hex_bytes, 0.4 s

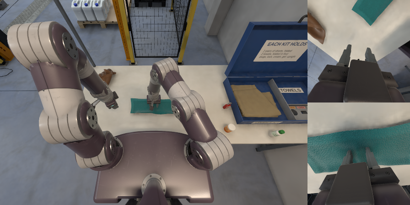R 1 848 423, 0 100 0, 100 0 3, 42. L -238 652 340, -4 98 22, 49 21 -84, 45. Base. Head 0 62. Camera 1666, 0 88 47, 100 0 0

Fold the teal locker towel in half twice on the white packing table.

8007FB801800800800A1D800800800800800800853800800800800800
